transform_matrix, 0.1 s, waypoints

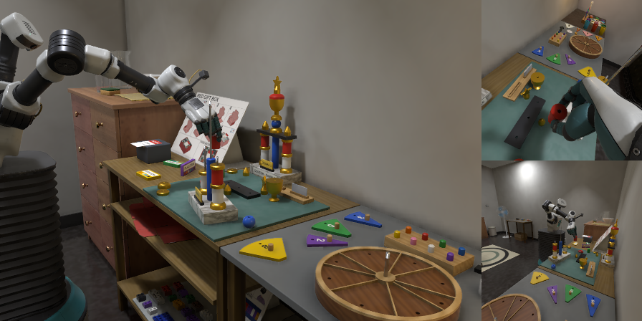R 588 -573 921, 36 0 -93, 1 -100 0, 15, tips 16 26 124, 16 67 125, 7 45 63, -10 42 57, -22 41 51. Base. Camera -128 -1699 1210, 57 78 -27, 81 -59 0
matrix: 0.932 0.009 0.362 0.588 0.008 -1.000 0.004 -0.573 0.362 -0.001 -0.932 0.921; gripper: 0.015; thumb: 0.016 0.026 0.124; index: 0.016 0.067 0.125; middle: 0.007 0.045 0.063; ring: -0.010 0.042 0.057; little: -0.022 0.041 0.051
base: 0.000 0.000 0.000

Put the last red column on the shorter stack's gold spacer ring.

matrix: 0.887 -0.315 0.338 0.536 -0.293 -0.949 -0.115 -0.615 0.357 0.003 -0.934 0.960; gripper: 0.000; thumb: 0.016 0.043 0.119; index: 0.018 0.050 0.120; middle: 0.007 0.045 0.062; ring: -0.011 0.043 0.056; little: -0.021 0.041 0.051
